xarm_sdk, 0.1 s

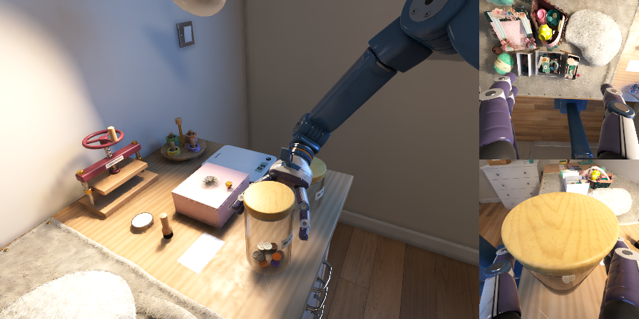R 488 -290 120, 5 89 -45, 100 -5 1, 126, tips 0 -75 146, 12 74 147, -12 74 147. L 665 225 359, 2 0 -100, 0 -100 0, 126, tips 0 75 145, 12 -74 147, -12 -74 147. Camera 320 86 522, 45 -72 -53, -87 -50 -5
right.set_servo_cartesian([488.5, -289.8, 120.2, 178.9, -63.2, 88.2])
right.set_gripper_position(850)
right.move_thumb(0.0, -74.9, 145.6)
right.move_index(11.5, 73.7, 146.7)
right.move_middle(-11.5, 73.7, 146.7)
left.set_servo_cartesian([665.1, 225.1, 359.3, 180.0, -1.1, 0.0])
left.set_gripper_position(850)
left.move_thumb(0.0, 75.1, 145.4)
left.move_index(11.5, -74.1, 146.5)
left.move_middle(-11.5, -74.1, 146.5)

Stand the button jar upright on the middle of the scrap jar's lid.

right.set_servo_cartesian([488.6, -289.9, 120.5, 178.8, -63.2, 88.3])
right.set_gripper_position(824)
right.move_thumb(0.0, -69.9, 145.6)
right.move_index(11.5, 68.7, 146.7)
right.move_middle(-11.5, 68.7, 146.7)
left.set_servo_cartesian([664.7, 225.1, 358.7, 180.0, -1.0, 0.0])
